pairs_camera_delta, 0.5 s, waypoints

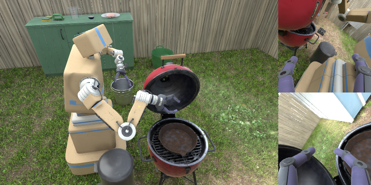R 238 85 1122, 93 25 27, -26 96 1, 44, tips 0 -30 146, 0 31 146. L -128 -75 1398, 18 86 -47, -75 -19 -63, 126, tips 0 75 146, 0 -74 147. Camera 1478, -1 -79 -61

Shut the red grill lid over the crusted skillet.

R: position x=+9 y=-177 z=-63 rotation rx=-14.6 ry=+9.5 rz=-22.4 grip=-1 index index_x=+0 index_y=+0 index_z=+0 | L: position x=+0 y=+0 z=+0 rotation rx=+0.1 ry=+0.0 rz=+0.0
